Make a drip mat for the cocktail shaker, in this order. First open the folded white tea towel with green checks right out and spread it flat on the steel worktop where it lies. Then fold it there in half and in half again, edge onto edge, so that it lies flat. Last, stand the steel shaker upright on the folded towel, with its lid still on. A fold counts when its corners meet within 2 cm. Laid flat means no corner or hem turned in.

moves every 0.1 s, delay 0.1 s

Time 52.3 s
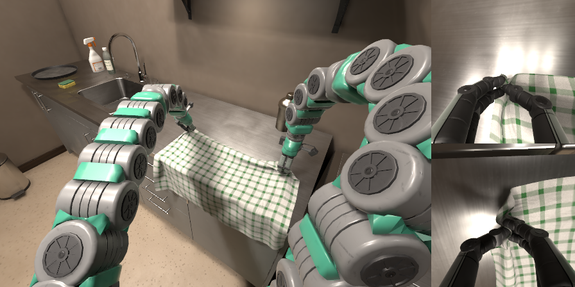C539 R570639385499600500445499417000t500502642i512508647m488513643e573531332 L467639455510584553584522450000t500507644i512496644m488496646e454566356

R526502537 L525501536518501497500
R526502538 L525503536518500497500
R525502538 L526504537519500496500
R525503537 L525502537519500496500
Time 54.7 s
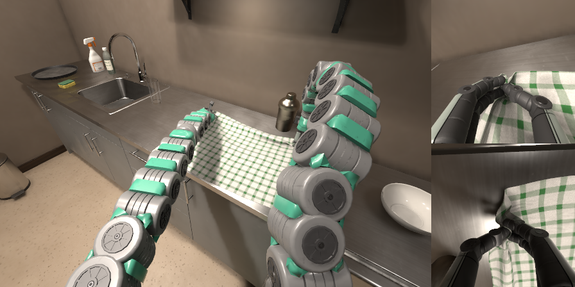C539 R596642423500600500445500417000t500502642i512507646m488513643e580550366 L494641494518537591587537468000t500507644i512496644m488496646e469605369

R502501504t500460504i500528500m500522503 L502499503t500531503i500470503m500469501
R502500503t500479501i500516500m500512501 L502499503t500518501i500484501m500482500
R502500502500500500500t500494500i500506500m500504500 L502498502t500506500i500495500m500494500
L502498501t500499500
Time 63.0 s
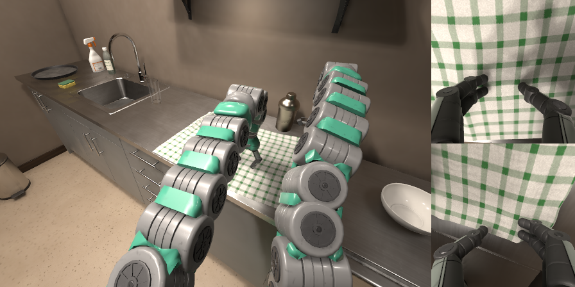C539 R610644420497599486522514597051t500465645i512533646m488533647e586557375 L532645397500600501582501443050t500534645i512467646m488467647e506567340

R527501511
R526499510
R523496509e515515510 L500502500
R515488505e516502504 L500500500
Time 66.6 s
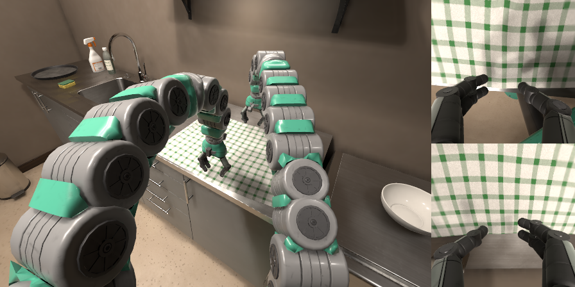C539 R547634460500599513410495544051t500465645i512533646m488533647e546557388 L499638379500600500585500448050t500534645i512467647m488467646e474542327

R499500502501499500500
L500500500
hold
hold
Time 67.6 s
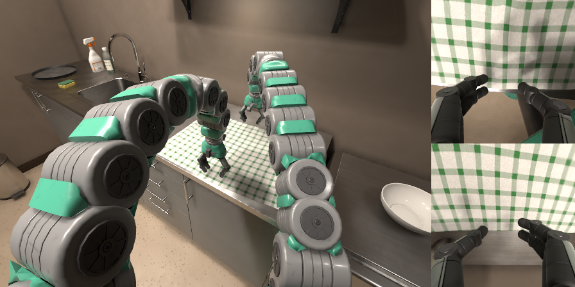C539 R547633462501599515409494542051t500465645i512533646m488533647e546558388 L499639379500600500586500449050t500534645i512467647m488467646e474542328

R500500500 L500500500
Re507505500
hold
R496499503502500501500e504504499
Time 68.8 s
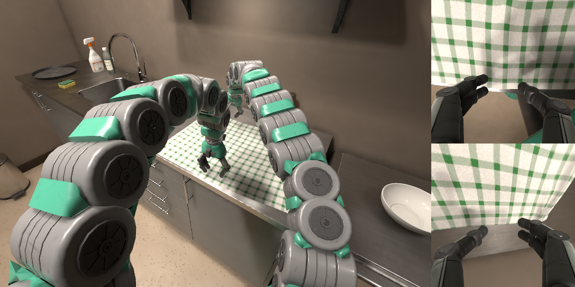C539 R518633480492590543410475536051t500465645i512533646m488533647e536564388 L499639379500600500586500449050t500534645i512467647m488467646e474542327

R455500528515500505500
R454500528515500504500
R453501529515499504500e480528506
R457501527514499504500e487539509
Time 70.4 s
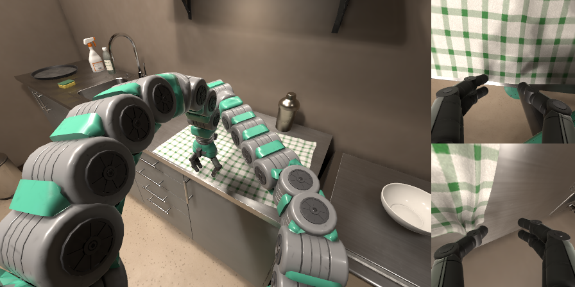C539 R484637504484569571414455523051t500465645i512533646m488533647e520591396 L490639380500600500586500449050t500534645i512467647m488467646e468541327

R499512503 L485500501
R499510502
R497508502 L498500500
R492504505
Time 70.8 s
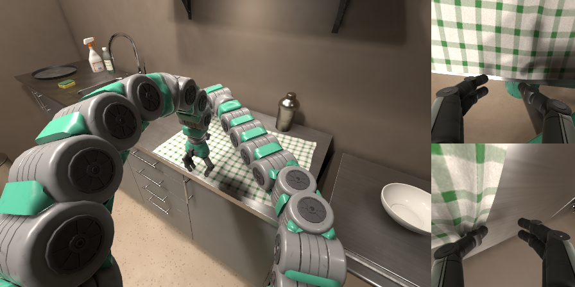C539 R483642505484568571414455523051t500465645i512533646m488533647e519595397 L484639380500600500586500449050t500534645i512467647m488467646e462541328

R489502507
R488502509
R488496507
R492484505
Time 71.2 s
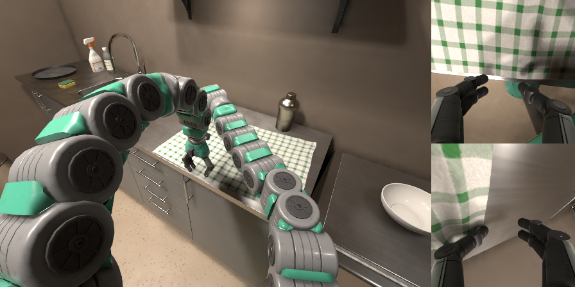C539 R478642508483569571414455523050t500466645i512533646m488533647e515601400 L484639380500600500586500449050t500534645i512467647m488467646e462541328

R500476500500500500500 L501500500
R511475493497500499500 L503500500
R522482486494500498500 L505500500
R529490480492500498500e527482495 L506500499
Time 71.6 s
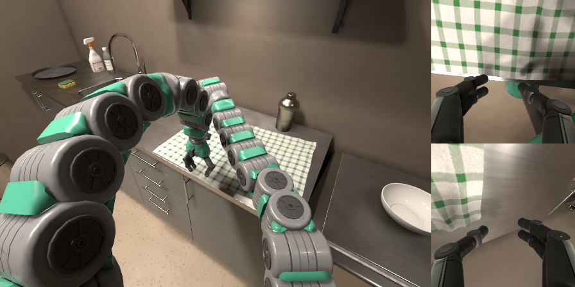C539 R480633507484571569413457524050t500466645i512533646m488533647e512597401 L485639380500600500586500449050t500534645i512467647m488467646e463541328

R535498477491500498500 L507500499
R539502474489500497500 L508500500
R542501472488500497500 L509500500
R544501470487500497500 L509501499
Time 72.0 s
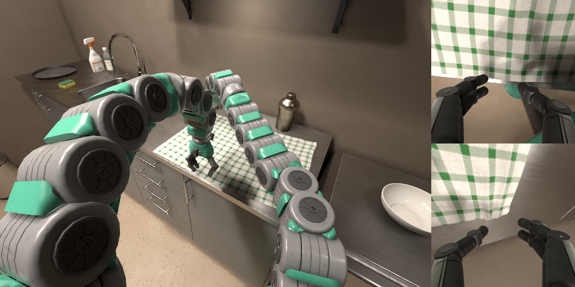C539 R496632496487580558412464530050t500466645i512533646m488533647e525590398 L489639380500600500586500449050t500534645i512467647m488467646e465542328

R545501470487500496500e530493496 L509501499
R544501470487500496500 L509500499
R544502470487500497500 L509500499
R545501471487501497500 L509500499
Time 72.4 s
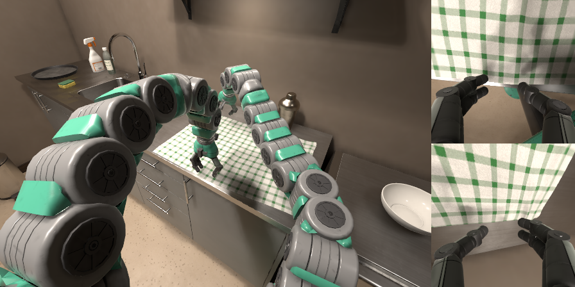C539 R518632481492591542410476536050t500466645i512533646m488533647e543586394 L493639379500600500586500449050t500534645i512467647m488467646e469542328

R544502470486501496500 L509500500
R544502470486500496500 L509500500
R543502471487500496500 L509500500
R539502474488500497500e520482495 L508500500
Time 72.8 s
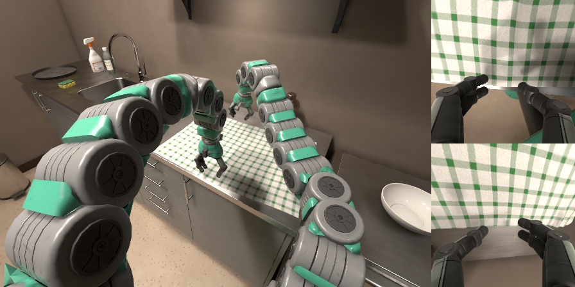C539 R535633469497596527409486540050t500466645i512533646m488533647e551584393 L497639379500600500586500449050t500534645i512467647m488467646e472542328

R532501479490500497500e514468492 L507500500
R520501486494500498500e506473493 L505499500
R508500494
L500500500
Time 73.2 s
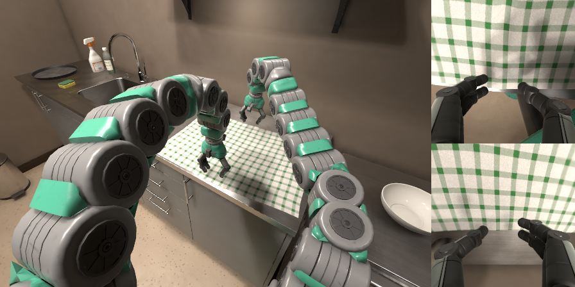C539 R546633462500599516409493541050t500466645i512533646m488533647e558574390 L499639379499600500586500449050t500534645i512467647m488467646e474543328

hold
R500500500
R500500500
R501504501498501500500 L500502500
R503513505495504500500e492505514 L500506501
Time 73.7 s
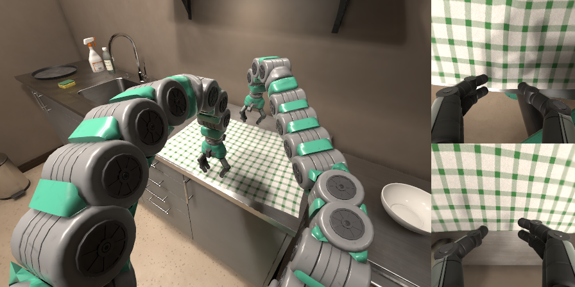C539 R547633461500599515409494541050t500466645i512533646m488533647e558574389 L499639379500600500586500449050t500534645i512467647m488467646e474543327

R503520507493505501500e489513521 L500510501500499500500
R503520506493505501500e489520521 L500510501
R503518506494504500500e487522519 L500510501
R502516504495503499500e486517514 L500509500
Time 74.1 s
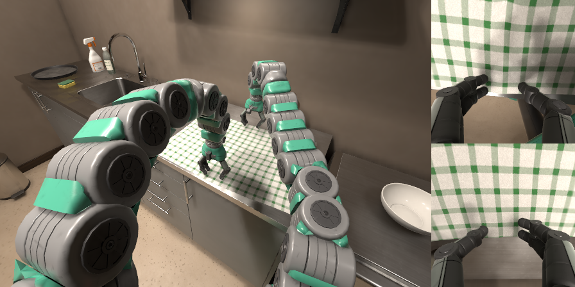C539 R548642464499600504413497548050t500466645i512533646m488533647e553582399 L499644380500600500586500450050t500534645i512467647m488467646e474545329

R501513502e490503506 L500508500
R500507500e495492499 L500506500
hold
hold
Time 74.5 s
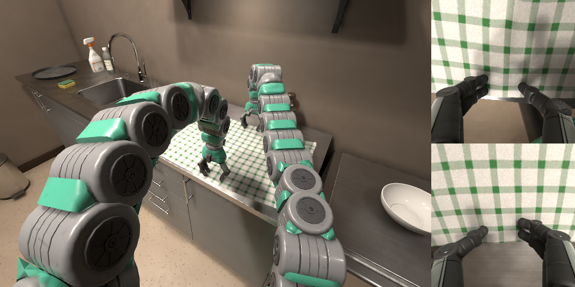C539 R548645464500600502413499550050t500466645i512533646m488533647e551582401 L499645380500600500586500450050t500534645i512467646m488467646e474546330

R500502500500501500500 L500504500500500500500
hold
hold
R501503499t500504501i500496501m500495500 L501504499t500496500i500504500m500504500
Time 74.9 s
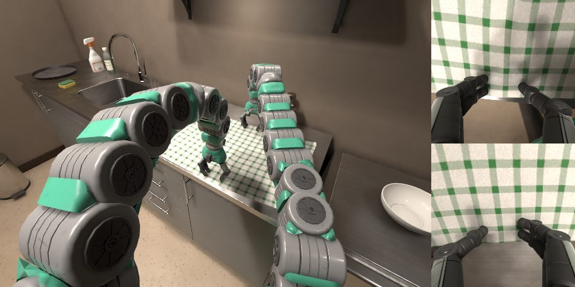C539 R548645464500600502414499550050t500466645i512533646m488533647e551581400 L499645380499600500586501450050t500534645i512467646m488467646e474546329

R502503498e498491498 L502504498t500495500
R503503498t500505500i500495500m500495500e497490497 L503504498i500505500
R502503498t500505500i500495500m500495500e497491497 L503504498t500495500i500504500m500504500
R503503499t500505500i500495500m500495500 L503504498t500496500i500504500m500504500
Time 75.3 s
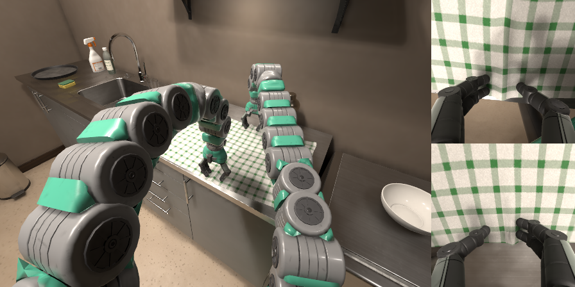C539 R549645464500600502414499551042t500470645i512529647m488529647e550579400 L500645379500600500586500450043t500530645i512470646m488470646e475546329

R503503499t500505500i500495500m500495500 L503504498t500496500i500504500
R503503498t500505500i500495500m500495500 L503504498t500496500i500504500m500504500
R503503498t500504500i500495500m500495500 L503503498t500496501i500504501m500504501
R503503499t500504500i500495500m500495500 L503503498t500496501i500504501
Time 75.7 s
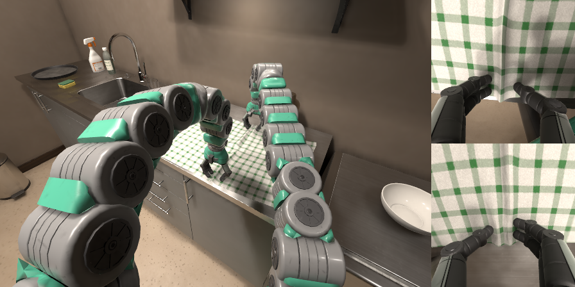C539 R551645463500600502414499550030t500476645i512523646m488523647e550575399 L501645378500600500586501450033t500525645i512474646m488474646e476546329

R503503499t500504500i500495500m500495500 L503504498t500496500i500504500m500504500
R503503498t500504500i500496500m500495500 L503504498t500495500i500505500m500505500
R503503498t500504500i500496500m500495500 L503504498t500495500i500505500
R503503498t500504500i500496500m500495500 L503504498i500505500m500504500
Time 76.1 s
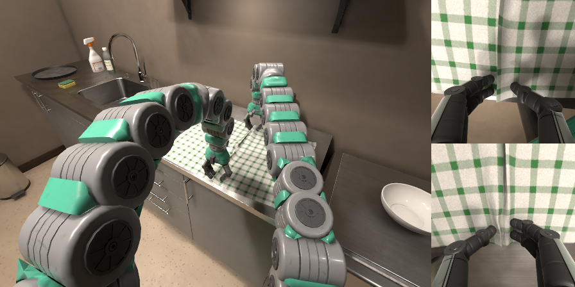C539 R552645462500600502414499551021t500481645i512519646m488518646e551574398 L502645378499600500586501450025t500520645i512478646m488478646e476546328

R503503499i500496500m500495500 L502504498t500496500i500505500m500504500
R504503499t500503501i500496501 L502504498t500496500i500505500
R504503499t500503501i500497501m500496501 L503504498m500503501
R503502499t500503501i500496501m500496501 L503503499t500497501i500504501m500503501
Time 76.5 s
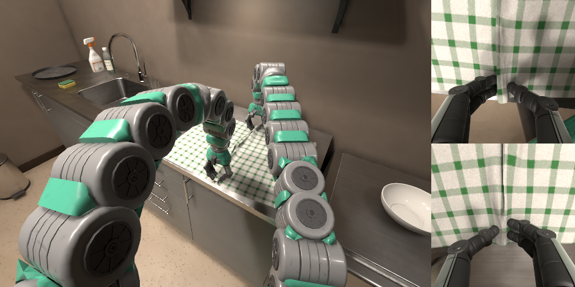C539 R553646462500600502414499550011t500486645i512514646m488513646e551573397 L504645377500600500586500450014t500515645i512484646m488483646e477545328

R503503499t500503500i500496500m500496500 L502503499t500497501i500504501m500503501
R503503499t500504500i500495500m500495500 L502504499t500497501i500504501m500504501
Rt500504500i500495500m500495500 Lt500496500i500505500m500504500
R501502500m500495500 L500503500t500496500i500505500m500505500
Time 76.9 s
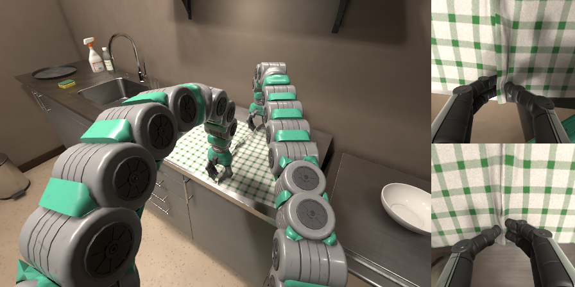C539 R554645461500600502414499550003t500489645i512510647m488510647e552572397 L504645376499600500586501450005t500510645i512489647m488487646e478545328

Rt500499500i500495500m500499500 Lt500496500i500505500m500505500
R501501500i500495500 L500502500t500496500i500505500
Ri500494500 L500501500t500501500i500506500m500505500
R501500500i500494500 Lt500500499i500507499m500506499
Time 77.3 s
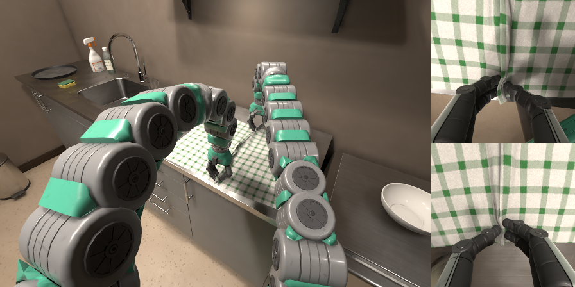C539 R554645461500600502414499550002t500488645i512506647m488509647e552572397 L504645376500600500586500450002t500509646i512490648m488489647e478545327

Ri500497500m500499500 L500501500t500500499i500502499m500507499
R500498500t500516493i500489494m500487494 L500499500m500506499
R500494500t500530482i500479486m500475487 L500496500m500506499
R500489501t500539471i500470479m500469480 L500490500m500506499
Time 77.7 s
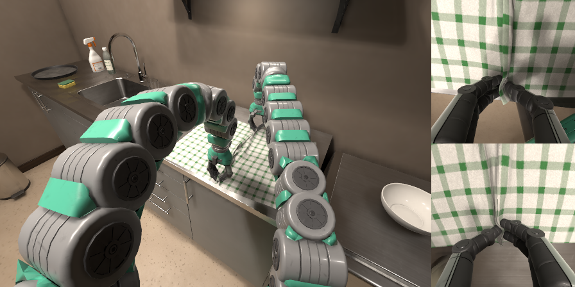C539 R554645461500600502414499551000t500490645i512503646m488505645e552572397 L504644376499600500586500450001t500511646i512492647m488494647e478545327

R501486501t500537472 L500486500t500491496i500508497m500506497
R500488501m500472482 L500489500t500476486i500520490m500517490
R500493500 L500494500t500464474i500530481m500528481
R500497499 L500497500t500461470i500532479m500530479
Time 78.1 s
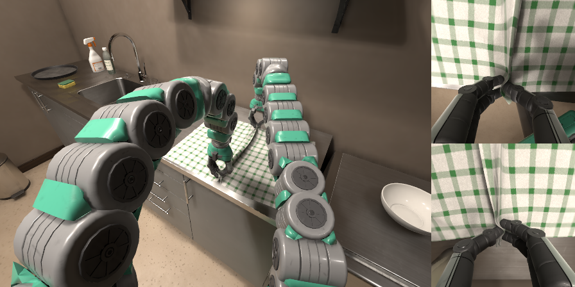C539 R554640461500600502414499550000t500492644i512503646m488504645e552571397 L504640376500600500586500450000t500509645i512495646m488497646e478543326

Lt500463472i500530481m500530480
Li500529481
hold
R501499501 L499499500
R502493499501501500500 L497493500500501500500
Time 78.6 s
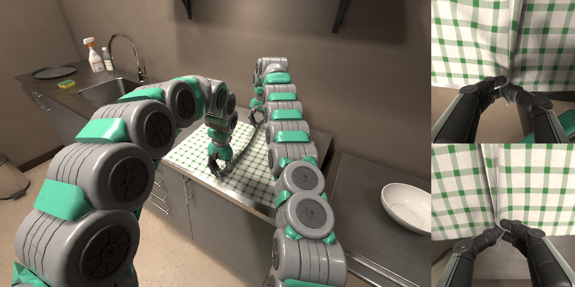C539 R554639461500600502414499551000t500492644i512503646m488503645e552571397 L504639376500600500586500450000t500508644i512497645m488497646e478542326

R503485496502503500500 L494485500500503500500
R505472491503505500500 L490473502501505500500
R507461487504507500500 L487462503501508500500
R508454485506509500500 L484454503500509500500
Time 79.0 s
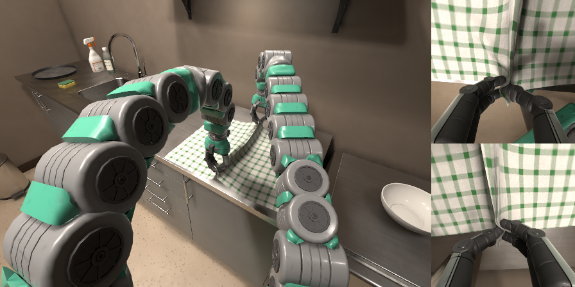C539 R555630458500600505417497555000t500492644i512503646m488503645e552563393 L501630377500600501583501445000t500508644i512497645m488497646e475539324

R508451483506510500500 L483452503500509500500
R507450482506510500500 L482452502500510500500
R507453480505510500500 L481452502501510500500
R505454476505510501500 L479456499502511500500
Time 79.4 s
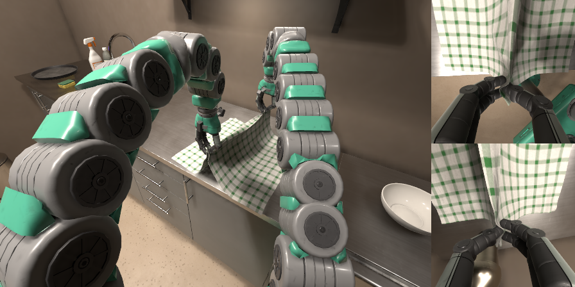C539 R558609450501599515426491566000t500492644i512503646m488503645e553544379 L493609378501600501574501433000t500508644i512497645m488497646e470530320

R502459471504511502500 L477459499504511500500
R499461466503512502500 L474463497505512500500
R498464462502512502500 L472466496506512501500
R497465460502512502500 L472466495507512501500
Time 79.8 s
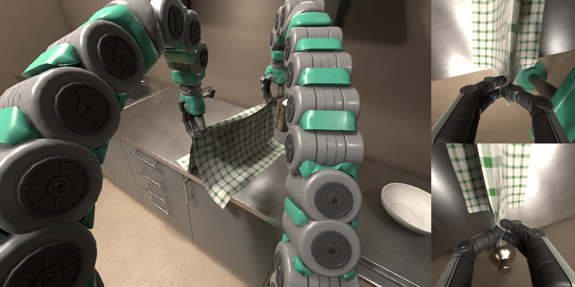C539 R559592437502598520438485577000t500492644i512503646m488503645e552527362 L483591377502600508562505421000t500508644i512497645m488497646e462521314

R496465459502513502500 L472465495508513501500
R496466460502513503500 L473467497507513501500i500528482e474487479
R496469459502513503500 L474469498507513501500e476489481
R494474456501515504500 L475475500507514503500e480491485
